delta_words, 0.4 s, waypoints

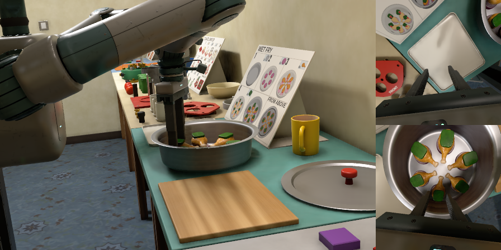R -56 335 1213, 0 100 0, -33 0 -95, 52. L -47 278 1527, 0 100 0, -33 0 -95, 64. Base. Camera 391, -2 24 97, 100 7 0

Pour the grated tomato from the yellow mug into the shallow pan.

R right 20 up 50 near 10 ccw 1 L near 1 tipaway 0 close 1 B500500500
